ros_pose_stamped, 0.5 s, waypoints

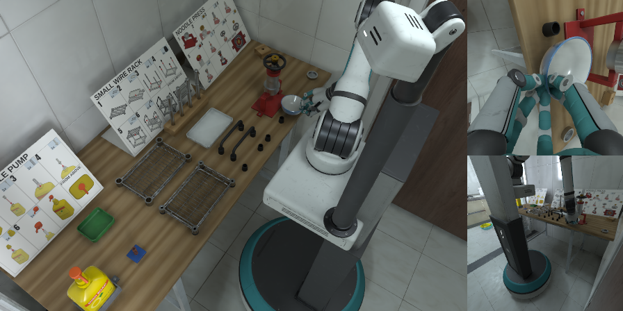R 305 -397 817, 60 11 -79, 41 -89 19, 12, tips 0 -14 145, 11 -2 148, 9 11 146, -8 10 145, -5 -2 149. Base. Camera -77 734 2093, 32 -48 -82, -83 -56 1
pose: {position: {x: 0.3047, y: -0.3974, z: 0.8167}, orientation: {x: 0.917, y: 0.233, z: 0.322, w: 0.024}}
gripper: {position: 0.0116}
thumb: {thumb_x: 0.0000, thumb_y: -0.0139, thumb_z: 0.1455}
index: {index_x: 0.0109, index_y: -0.0023, index_z: 0.1476}
middle: {middle_x: 0.0091, middle_y: 0.0111, middle_z: 0.1463}
ring: {ring_x: -0.0083, ring_y: 0.0102, ring_z: 0.1453}
little: {little_x: -0.0054, little_y: -0.0023, little_z: 0.1490}
base: {forward: 0.0000, left: 0.0000, turn_left: 0.000}

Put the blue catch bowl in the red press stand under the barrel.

pose: {position: {x: 0.3626, y: -0.3975, z: 0.8113}, orientation: {x: 0.921, y: 0.243, z: 0.300, w: 0.046}}
gripper: {position: 0.0004}
thumb: {thumb_x: 0.0000, thumb_y: -0.0108, thumb_z: 0.1439}
index: {index_x: 0.0038, index_y: -0.0021, index_z: 0.1438}
middle: {middle_x: 0.0041, middle_y: 0.0053, middle_z: 0.1425}
ring: {ring_x: -0.0049, ring_y: 0.0069, ring_z: 0.1429}
little: {little_x: 0.0033, little_y: 0.0009, little_z: 0.1443}
base: {forward: 0.0000, left: -0.0001, turn_left: 0.000}
